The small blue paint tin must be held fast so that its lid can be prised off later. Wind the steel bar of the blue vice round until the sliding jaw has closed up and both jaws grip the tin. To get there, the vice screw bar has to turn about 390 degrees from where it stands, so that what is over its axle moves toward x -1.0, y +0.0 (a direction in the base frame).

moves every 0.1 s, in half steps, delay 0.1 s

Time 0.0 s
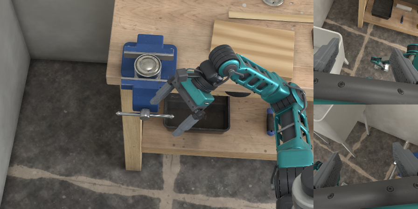C561 R515797403437568463445496584094e601812427 L518785289493566575600502507094e527804199

hold
R489486496497496505500
R473466488490490513500
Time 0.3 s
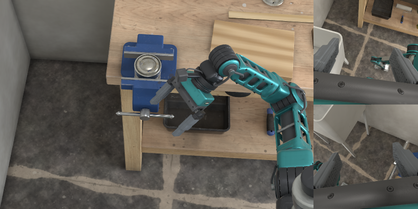C561 R515796403437568462445496583094e601812427 L518785289493566575600502507094e527804199

R458448482486486521500
R450438478483484526500
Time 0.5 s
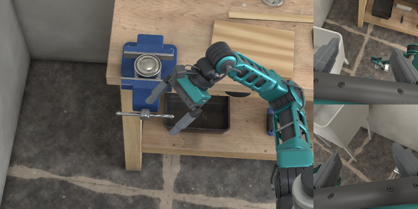C561 R510790401434560454440496580094e599809428 L518785289493566575600502507094e527804199

R446438477482484529500
R447440475481486530500
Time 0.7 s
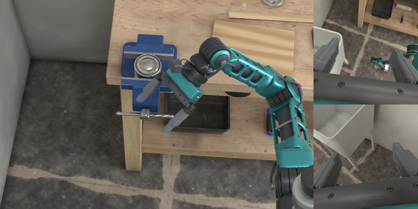C561 R505785399432552448437495578094e598807428 L518785289493566575600502507094e527804199

R450442476479488532500
R453446476480490533500
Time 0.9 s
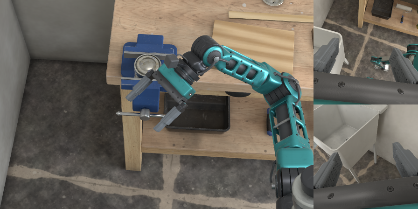C561 R498777395429537440433492574094e595803430 L518785289493566575600502507094e527804199

R453450476482494535500
R455454475480498533500
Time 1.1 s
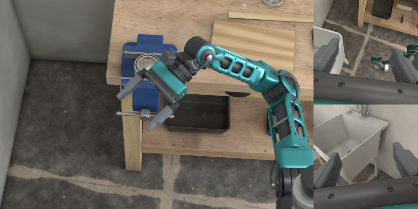C561 R494773393428526436432490573094e594802430 L518785289493566575600502507094e527804199

R459460477480502533500
R460464478480504533500e493500501
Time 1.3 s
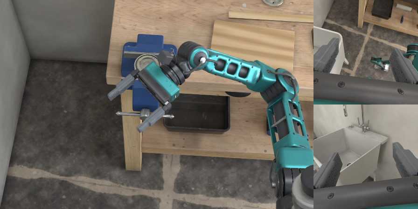C561 R488767390425509435434486574094e592800430 L518785289493566575600502507094e527804199

R463470479480508533500e492506499
R467478480482510532500
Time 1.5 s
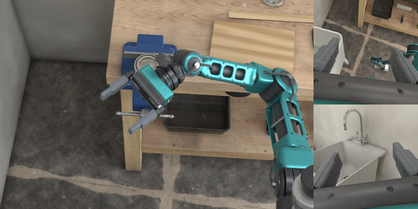C561 R485764388423498436437484576094e592800430 L518785289493566575600502507094e527804199

R471484482481514530500
R474490483481518530500
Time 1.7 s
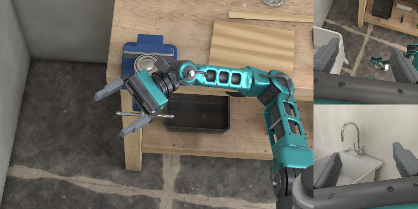C561 R481762386422485440442482580094e590802430 L518785289493566575600502507094e527804199

R480496485481520528500
R484502487481524525500
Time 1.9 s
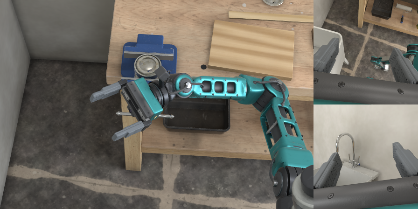C561 R479761384420472447450482585094e588808428 L518785289493566575600502507094e527804199

R488510491483526521500
R492516493484528518460
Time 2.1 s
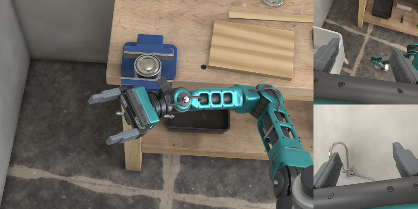C561 R477762383418459460463484591094e585816425 L518785289493566575600502507094e527804199

R498522497484530515460
R501528502484532512460
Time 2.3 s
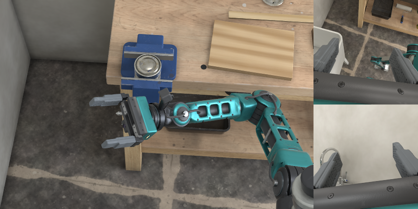C561 R476764382417453469471487595094e585818424 L518785289493566575600502507094e527804199

R505534503485534510500
R509538505484536505460
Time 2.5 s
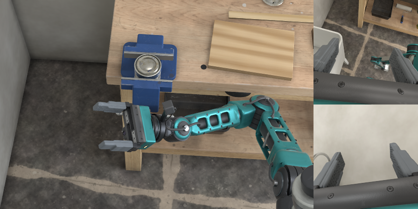C561 R477767382416448482484492598080e585822422 L518785289493566575600502507094e527804199

R513542510484536502460e497542474
R517544512486536498460e500550467
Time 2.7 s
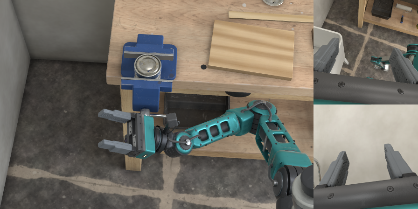C561 R479773383416446500501499600057e584828419 L518785289493566575600502507094e527804199

R520548515486536496460e501546466
R524548517486534496460
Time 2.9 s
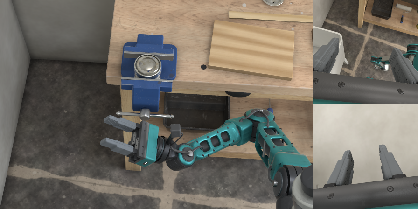C561 R481778385416448515515504599039e584833415 L518785289493566575600502507094e527804199

R525550519487534493461
R527552522487534490500
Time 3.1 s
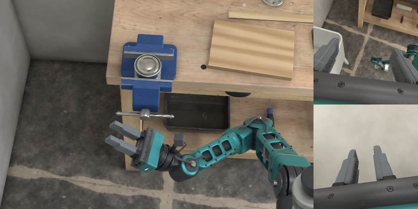C561 R484783387417451528527509596021e585838411 L518785289493566575600502507094e527804199

R530552522487534487500
R531552524486534486500
